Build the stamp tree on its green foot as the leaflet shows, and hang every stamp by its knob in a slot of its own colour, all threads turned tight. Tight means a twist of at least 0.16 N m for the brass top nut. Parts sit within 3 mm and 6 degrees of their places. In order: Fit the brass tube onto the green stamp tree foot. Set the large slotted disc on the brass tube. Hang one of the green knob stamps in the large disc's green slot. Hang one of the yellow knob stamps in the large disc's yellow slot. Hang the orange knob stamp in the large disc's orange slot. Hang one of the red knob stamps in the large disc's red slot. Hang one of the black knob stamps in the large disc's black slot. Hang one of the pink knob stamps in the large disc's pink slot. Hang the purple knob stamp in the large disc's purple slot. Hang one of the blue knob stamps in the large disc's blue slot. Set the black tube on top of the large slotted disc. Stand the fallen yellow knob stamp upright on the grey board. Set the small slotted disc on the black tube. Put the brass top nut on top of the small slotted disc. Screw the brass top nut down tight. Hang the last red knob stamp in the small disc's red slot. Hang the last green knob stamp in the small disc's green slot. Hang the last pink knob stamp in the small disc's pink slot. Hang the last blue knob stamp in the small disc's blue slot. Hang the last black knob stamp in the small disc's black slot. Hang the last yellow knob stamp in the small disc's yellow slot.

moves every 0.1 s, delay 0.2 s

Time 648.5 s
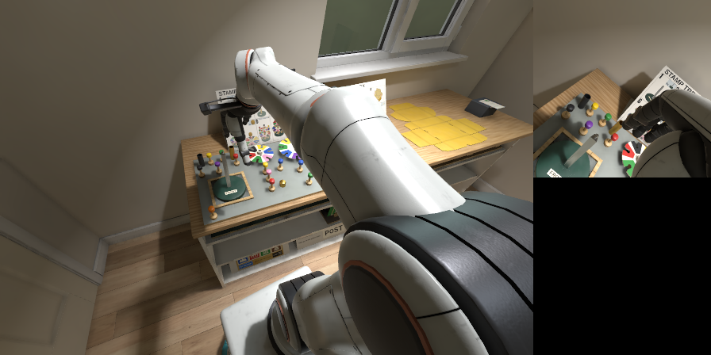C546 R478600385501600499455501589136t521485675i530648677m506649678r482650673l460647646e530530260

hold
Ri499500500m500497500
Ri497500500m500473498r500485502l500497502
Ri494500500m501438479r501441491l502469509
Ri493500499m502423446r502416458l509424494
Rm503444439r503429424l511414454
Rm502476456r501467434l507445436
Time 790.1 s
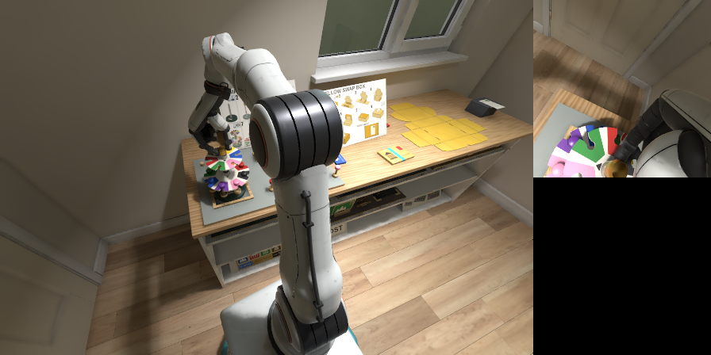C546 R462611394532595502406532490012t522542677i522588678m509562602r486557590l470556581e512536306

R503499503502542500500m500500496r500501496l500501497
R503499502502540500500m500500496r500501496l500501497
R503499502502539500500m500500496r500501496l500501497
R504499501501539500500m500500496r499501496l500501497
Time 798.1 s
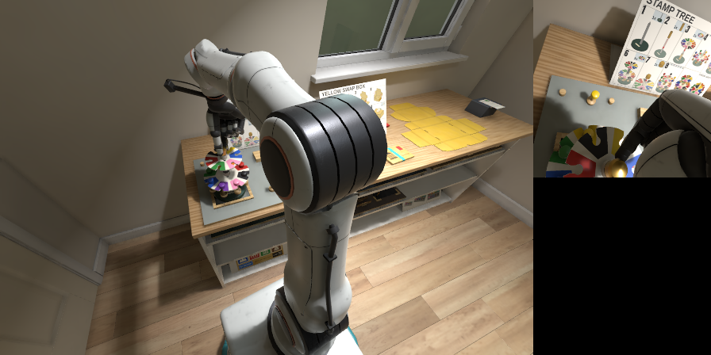C546 R463611395492595470520531593011t521544677i522589678m510563589r486560580l469560572e516531292

R504500496499555499500
R503500495498557499500
R502500495498558499500
R501500495498557499500
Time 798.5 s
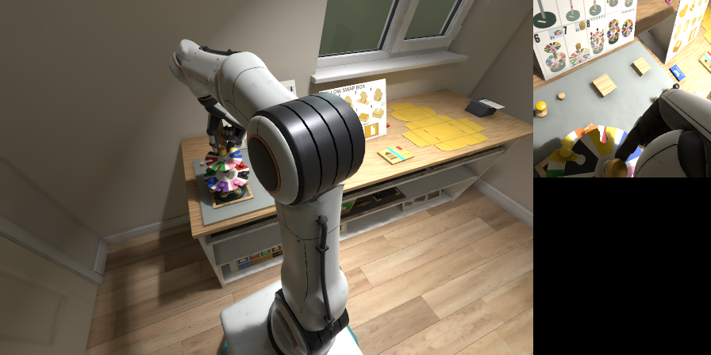C546 R463611395475595481574531560011t521544677i522589678m510563589r486560580l469560572e512532296

R500500494498556500500
R499500494498557501500
R498500495498556501500t504517495i502485496m500501500r499501499
R497500496498556501500t504515496i502486497
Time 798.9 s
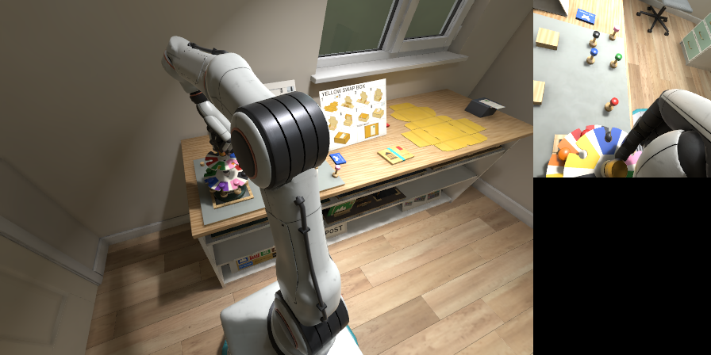C546 R463611394471595511591531471011t521544677i522589678m510563589r486560580l469560572e506536304

R497499497499548501500t502507498i501494498r500501500
R498500498499538501500t499500500i500500499m500499500r501499500
R499500498499524501500t499499500i500501499
Rt500498500i500501500
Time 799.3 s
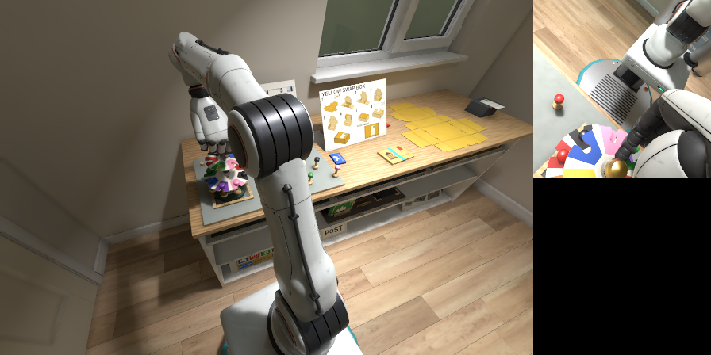C546 R463611394486595527548531418011t521544677i522589678m510564589r485561579l469560572e504540312

R501499499500501502500t501498500i500502500
Rt501497500i500504500
Rt501494500i500505500m500500503r500499506l501497504
Rt501496500m499498510r499498505l500498504
